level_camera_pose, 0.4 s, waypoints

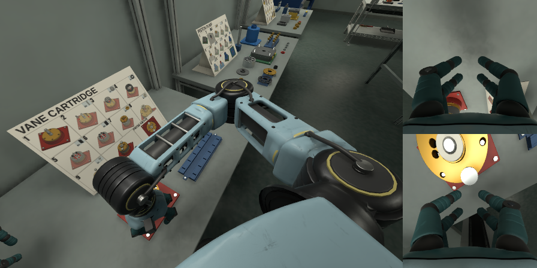R -118 459 101, 0 100 0, 90 0 44, 28, tips 19 -22 131, 19 22 131, -19 22 131, -19 -22 131. L -448 450 19, 0 100 0, -73 0 68, 27, tips 19 22 131, 19 -22 131, -19 -22 131, -19 22 131. Base. Camera 575, 0 76 65, 100 0 0
R471615275500600500590500544028t500500500i500500500m500500500r500500500 L388612255500600500427500568027t500500500i500500500m500500500r500500500 B500500500

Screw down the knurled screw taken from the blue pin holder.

R474615278500600500569499572018t500505500i500495500m500495500r500504500 L388613255499600500427500568027
